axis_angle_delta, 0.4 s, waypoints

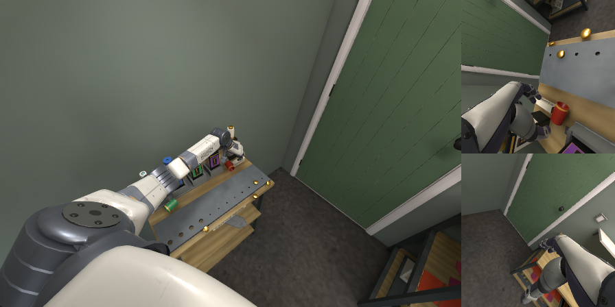R 427 -456 392, 0 0 -100, 100 0 0, 96, tips 15 -12 123, 21 106 124, 4 106 125, -13 107 122, -28 104 102. L 670 377 112, 18 39 -90, -62 76 21, 59, tips 15 -10 124, 24 -84 126, 6 -83 125, -10 -40 66, -22 -39 59. Base. Head 32 44. Camera 119 44 765, 61 38 -69, 53 -85 0

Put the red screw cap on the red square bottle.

right position: 0.0 0.0 0.0
left position: 0.3 0.6 -7.0; rotation: -0.10 -0.48 0.87 7.8; gripper: 6.0; thumb: 0.0 0.0 0.0; middle: -0.1 0.0 0.0; ring: 0.0 0.0 0.0; little: 0.0 0.0 0.0
base: 0.0 0.0 0.0
